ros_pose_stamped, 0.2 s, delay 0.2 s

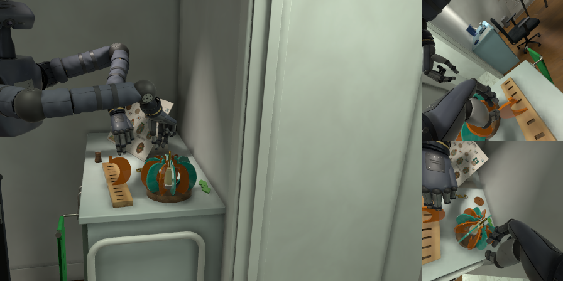R 660 -140 1181, 0 0 -100, 34 94 0, 12, tips 15 33 124, 24 61 126, 6 60 125, -10 41 66, -21 39 60. L 488 -18 1106, 15 2 -99, -44 90 -5, 12, tips 15 -33 124, 24 -60 125, 6 -60 125, -10 -41 66, -22 -39 59. Base. Camera 961 -1422 1592, -9 95 -28, 99 11 5
right_pose: {position: {x: 0.6600, y: -0.1397, z: 1.1812}, orientation: {x: 0.172, y: 0.985, z: 0.001, w: 0.002}}
right_gripper: {position: 0.0122}
right_thumb: {thumb_x: 0.0148, thumb_y: 0.0333, thumb_z: 0.1244}
right_index: {index_x: 0.0242, index_y: 0.0607, index_z: 0.1257}
right_middle: {middle_x: 0.0063, middle_y: 0.0603, middle_z: 0.1253}
right_ring: {ring_x: -0.0102, ring_y: 0.0405, ring_z: 0.0660}
right_little: {little_x: -0.0212, little_y: 0.0389, little_z: 0.0595}
left_pose: {position: {x: 0.4883, y: -0.0179, z: 1.1061}, orientation: {x: -0.227, y: 0.971, z: -0.009, w: 0.073}}
left_gripper: {position: 0.0117}
left_thumb: {thumb_x: 0.0150, thumb_y: -0.0332, thumb_z: 0.1242}
left_index: {index_x: 0.0240, index_y: -0.0598, index_z: 0.1253}
left_middle: {middle_x: 0.0064, middle_y: -0.0601, middle_z: 0.1254}
left_ring: {ring_x: -0.0098, ring_y: -0.0406, ring_z: 0.0657}
left_little: {little_x: -0.0217, little_y: -0.0393, little_z: 0.0593}
base: {forward: 0.0000, left: 0.0000, turn_left: 0.000}

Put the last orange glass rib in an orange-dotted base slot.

right_pose: {position: {x: 0.6604, y: -0.1396, z: 1.1809}, orientation: {x: 0.172, y: 0.985, z: 0.001, w: 0.002}}
right_gripper: {position: 0.0125}
right_thumb: {thumb_x: 0.0148, thumb_y: 0.0330, thumb_z: 0.1244}
right_index: {index_x: 0.0244, index_y: 0.0605, index_z: 0.1258}
right_middle: {middle_x: 0.0063, middle_y: 0.0595, middle_z: 0.1253}
right_ring: {ring_x: -0.0103, ring_y: 0.0406, ring_z: 0.0653}
right_little: {little_x: -0.0209, little_y: 0.0388, little_z: 0.0596}
left_pose: {position: {x: 0.4894, y: -0.0179, z: 1.0835}, orientation: {x: -0.228, y: 0.971, z: -0.009, w: 0.073}}
left_gripper: {position: 0.0116}
left_thumb: {thumb_x: 0.0151, thumb_y: -0.0339, thumb_z: 0.1242}
left_index: {index_x: 0.0240, index_y: -0.0593, index_z: 0.1253}
left_middle: {middle_x: 0.0064, middle_y: -0.0601, middle_z: 0.1253}
left_ring: {ring_x: -0.0098, ring_y: -0.0406, ring_z: 0.0658}
left_little: {little_x: -0.0216, little_y: -0.0393, little_z: 0.0593}
base: {forward: 0.0000, left: 0.0000, turn_left: -0.001}
